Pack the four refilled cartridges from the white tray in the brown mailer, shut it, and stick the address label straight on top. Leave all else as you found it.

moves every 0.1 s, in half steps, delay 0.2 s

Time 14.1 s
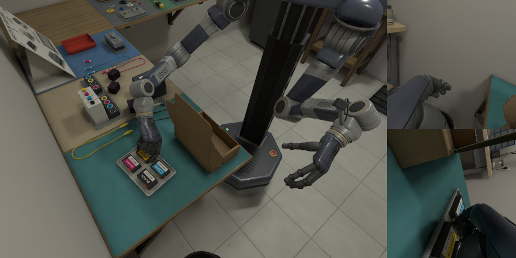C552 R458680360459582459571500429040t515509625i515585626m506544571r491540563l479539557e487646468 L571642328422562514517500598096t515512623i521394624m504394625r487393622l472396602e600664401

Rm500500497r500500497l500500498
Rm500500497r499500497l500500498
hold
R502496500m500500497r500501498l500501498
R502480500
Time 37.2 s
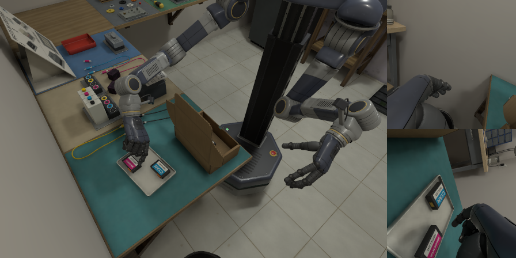C552 R449671352459582460571501429048t515503624i515590625m506543574r490540566l479539560e482636457 L571642328422562514517500598096t515512623i521394624m504394625r487393622l472396602e600664401

R500524498500500500500
R507512497
R509504495
R507504497
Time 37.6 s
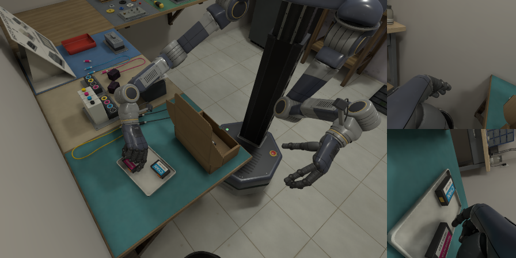C552 R448678350460582459571500430048t515503624i515590625m506543574r490540566l479539560e483637455 L571642328422562514517500598096t515512623i521394624m504394625r487393622l472396602e600664401

R504508499
R502506500
hold
hold
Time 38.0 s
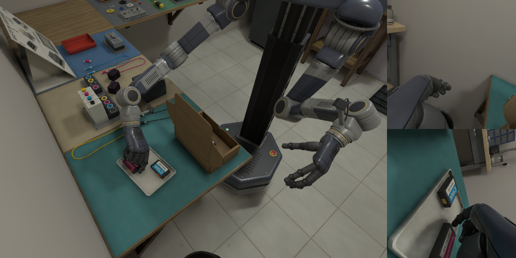C552 R448680349460582459571500430048t515503624i515590625m506543574r490540566l479539560e484638454 L571642328422562514517500598096t515512623i521394624m504394625r487393622l472396602e600664401

Rt500504500i500495500
Rt500510500i500494500
Rt500505500i500494500
Rt500499500i500498500
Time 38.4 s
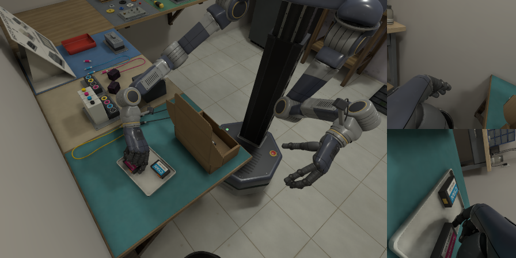C552 R448680349460582459571500430045t515505624i515587625m506543574r490540566l479539560e484638454 L571642328422562514517500598096t515512623i521394624m504394625r487393622l472396602e600664401

Rt500505500i501492500m500500499r500500499l500500499
Rt500513500i501486500m500500497r500500497l500500497
Rt501519499i501482499l501500497
Rm500500497r500500497l501501497
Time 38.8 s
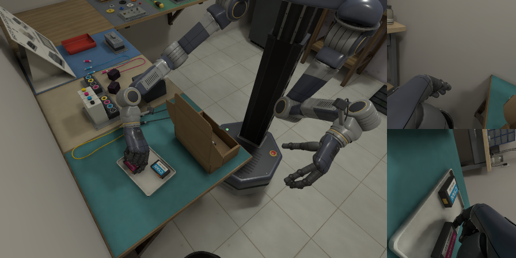C552 R448680349460582459571500430042t515507624i515584625m506543574r490540566l479539559e484638454 L571642328422562514517500598096t515512623i521394624m504394625r487393622l472396602e600664401

Rt501519498m500500497r500500497l501501497
Ri502483498m500500497r500500497
Ri502482498m500500497r500500497l500500498
R502494502
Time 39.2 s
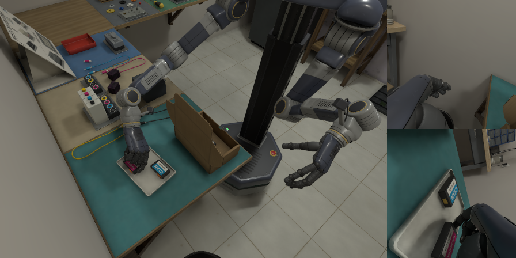C552 R448680349460582459571500430040t515509625i515584625m506543570r490540561l479540555e484638454 L571642328422562514517500598096t515512623i521394624m504394625r487393622l472396602e600664401

R502480502m500500497r500501497l500500498
R502462502
R503442508m500500497l500501498
R505428521m500501498r500501498
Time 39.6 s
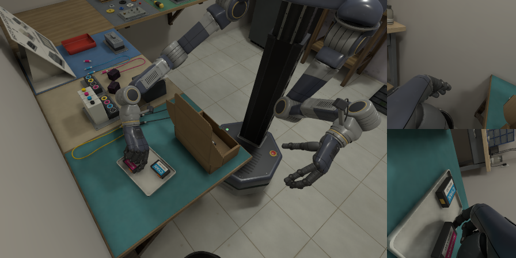C552 R448676349460582459571500430040t515508624i515584625m506544566r490541558l479540552e483637454 L571642328422562514517500598096t515512623i521394624m504394625r487393622l472396602e600664401

R508440554500502500500e482498550
R514460585
R516476599500502498500m500501499r499502499l500501500
R515482601500504498500
